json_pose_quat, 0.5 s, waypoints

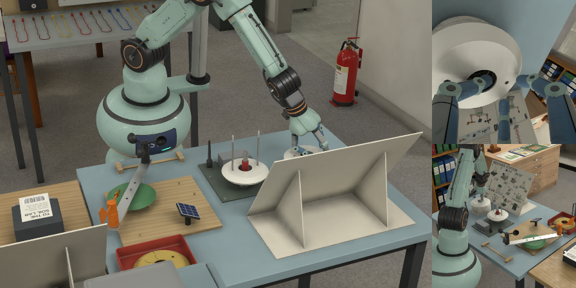R 442 396 92, 16 43 -89, 31 83 46, 42, tips 0 -29 147, 25 15 147, -25 15 146. Base. Camera 1753 -447 979, -81 32 -49, 37 93 0
{"arm": {"position": [0.442, 0.396, 0.092], "rotation": [0.043, 0.173, 0.956, 0.232], "gripper": 0.042, "thumb": [0.000, -0.029, 0.147], "index": [0.025, 0.015, 0.147], "middle": [-0.025, 0.015, 0.146]}, "base": [0.000, 0.000, 0.000]}

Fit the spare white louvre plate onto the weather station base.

{"arm": {"position": [0.436, 0.382, 0.127], "rotation": [0.042, 0.170, 0.957, 0.233], "gripper": 0.043, "index": [0.026, 0.015, 0.147], "middle": [-0.025, 0.014, 0.146]}}
